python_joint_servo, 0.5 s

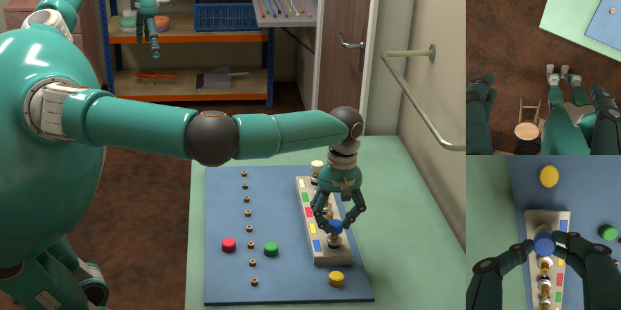R joints 95 77 -81 73 -81 79 33, 569 -421 96, 1 0 -100, -96 27 -1, 22, tips 0 -20 145, 12 19 147, -12 19 146. L joints 126 86 -69 130 -55 97 -14, 323 207 313, 0 0 -100, 0 -100 0, 126, tips 0 75 145, 12 -74 147, -12 -74 147. Torso joints 430. Base. Camera -6 -1393 880, 29 82 -49, 94 -33 0
right.servo_j([1.652, 1.336, -1.411, 1.282, -1.410, 1.380, 0.574])
right.gripper.move(0.022)
right.move_thumb(0.000, -0.020, 0.145)
right.move_index(0.012, 0.019, 0.147)
right.move_middle(-0.012, 0.019, 0.146)
left.servo_j([2.207, 1.508, -1.200, 2.275, -0.958, 1.700, -0.249])
left.gripper.move(0.126)
left.move_thumb(0.000, 0.075, 0.145)
left.move_index(0.012, -0.074, 0.147)
left.move_middle(-0.012, -0.074, 0.147)
torso.move(0.430)
base.move(0.000, 0.000, 0.000)

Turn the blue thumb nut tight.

right.servo_j([1.689, 1.341, -1.468, 1.283, -1.387, 1.367, 1.658])
right.gripper.move(0.008)
right.move_thumb(0.000, -0.004, 0.139)
right.move_index(0.012, 0.006, 0.142)
right.move_middle(-0.012, 0.007, 0.142)
left.servo_j([2.210, 1.508, -1.198, 2.275, -0.956, 1.702, -0.247])
